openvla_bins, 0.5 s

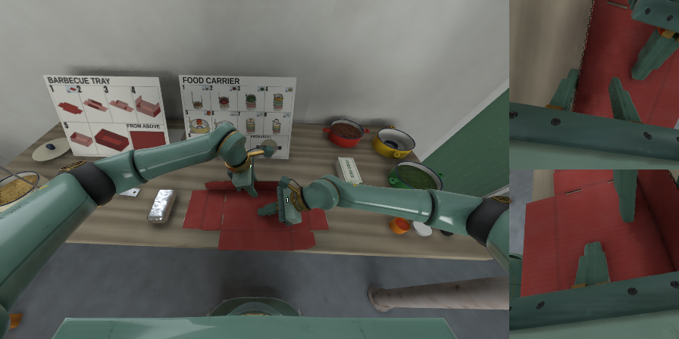R 25 136 547, -78 37 51, 2 -79 62, 0. L -2 58 562, 30 59 75, -1 79 -61, 43. Base. Head 0 52. Camera 530, 0 -62 -78

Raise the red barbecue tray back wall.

128 128 128 128 128 128 0 126 137 123 127 158 104 69 128 128 128 128 128
